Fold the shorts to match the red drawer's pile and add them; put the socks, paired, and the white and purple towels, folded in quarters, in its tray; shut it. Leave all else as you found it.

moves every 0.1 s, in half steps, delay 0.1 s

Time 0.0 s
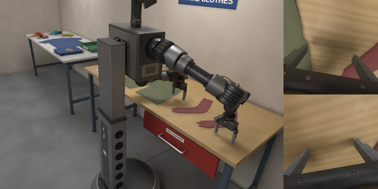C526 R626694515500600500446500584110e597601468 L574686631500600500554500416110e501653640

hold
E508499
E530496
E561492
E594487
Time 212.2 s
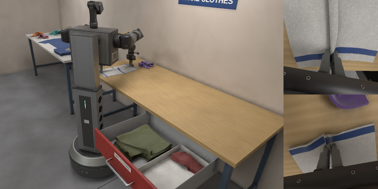C526 R472694829500600499563499423007e487597775 L399694771500600500545500411006e361598810

R500464500502500499500 L499468498
R501464502 L499466502
R502464506503500497500 L497464505
R499458511503500495500 L496458507
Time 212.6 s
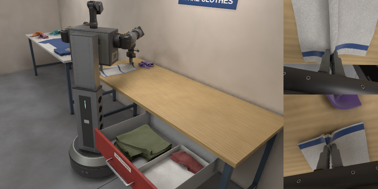C526 R472687829500600500563500423007e489592775 L399687771500600500545500411006e361592810

R497456513503500495500 L494456510
R494452518505500495500 L491454515
R495450520505500495500 L490452517e475448498
R492446525503500495500 L489448520
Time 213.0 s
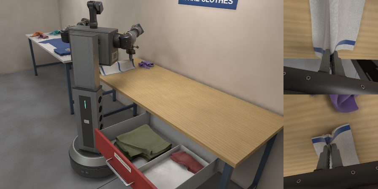C526 R471677832504600503563500423007e488586775 L398677774500600500545500411006e358584810

R493444527503500495500 L489446521
R491440529505500495500 L486444524
R491442527505500495500 L486444524
R494462518 L490464517
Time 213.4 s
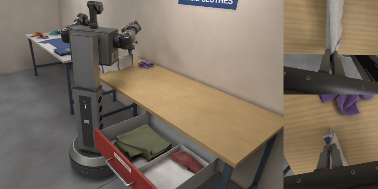C526 R469666837506600505564500423007e481580776 L396665779501600500545500411006e350573809

R500486508 L497486505
hold
hold
hold
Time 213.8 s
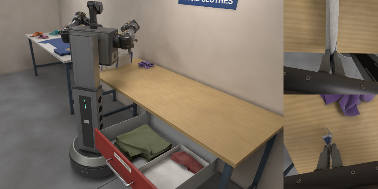C526 R468663839507600506564500423007e477578776 L395662780501600500545500411006e347568809

hold
hold
hold
hold
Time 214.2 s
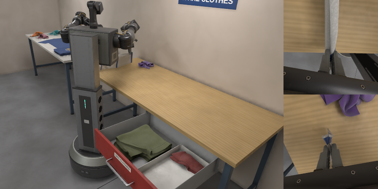C526 R468662839507600506564500423007e477578776 L395662780501600500545500411006e347568809

hold
hold
L498502499
hold
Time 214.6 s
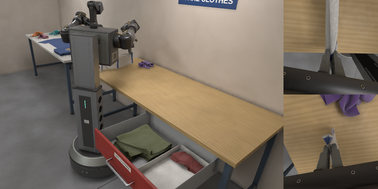C526 R468663839507600506564500423007e477578776 L395662780501600500545500411006e347568809

hold
hold
hold
hold
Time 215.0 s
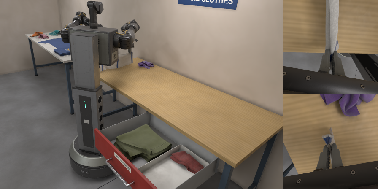C526 R468663839507600506564500423007e477578776 L395662780501600500545500411006e347569809

hold
hold
hold
hold
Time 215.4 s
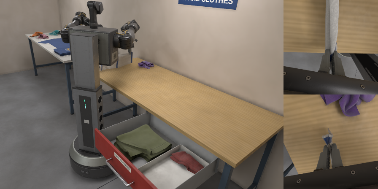C526 R468663839507600506564500423007e477578776 L395662780501600500545500411006e347569809

hold
hold
hold
hold
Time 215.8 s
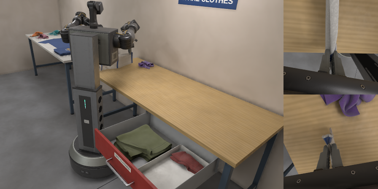C526 R468663839507600506564500423007e477578776 L395662780501600500545500411006e347569809

hold
hold
hold
hold
